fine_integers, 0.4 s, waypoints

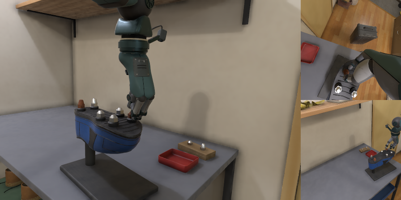R 512 259 215, 5 60 -80, -5 -79 -60, 12, tips 15 28 125, 15 66 125, 7 44 74. Base. Camera 291 -186 328, 51 84 -17, 86 -51 4
51151,25868,21463,-24917,880,-362,1177,1535,2809,12458,1490,6589,12522,669,4382,7445,0,0,0

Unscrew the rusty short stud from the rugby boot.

50909,25961,21446,-24527,5271,-1761,1191,1547,2789,12462,1479,6567,12527,665,4380,7401,2,0,0
